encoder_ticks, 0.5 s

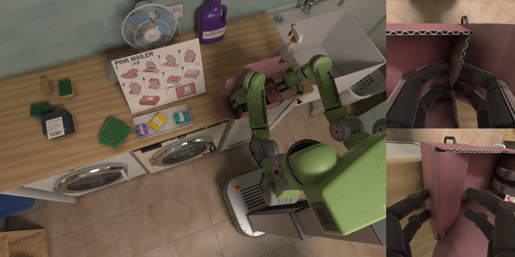R joints 3 -25 84 48 74 -120 -49, 514 -88 972, 16 53 -83, -10 85 52, 52, tips 18 -38 146, 18 30 146, -18 29 146, -18 -40 146. L joints -14 -14 72 51 45 -134 -30, 511 112 929, 9 6 -99, 3 100 7, 0, tips 19 9 145, 18 -5 146, -18 -4 146, -18 9 146. Torso joints 746. Base. Camera 64 549 2021, 34 -14 -93, -34 -94 2
2087,1762,3006,2598,2888,686,1492,52,18,-38,146,18,30,146,-18,29,146,-18,-40,146,1891,1888,2869,2633,2556,526,1707,0,19,9,145,18,-5,146,-18,-4,146,-18,9,146,746,0,0,2048

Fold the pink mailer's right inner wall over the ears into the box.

1978,1799,3014,2577,2717,656,1601,52,18,-37,146,18,31,146,-18,31,146,-18,-37,146,1891,1890,2858,2632,2552,536,1701,0,19,-2,141,17,5,142,-19,6,141,-19,-5,140,746,0,0,2048
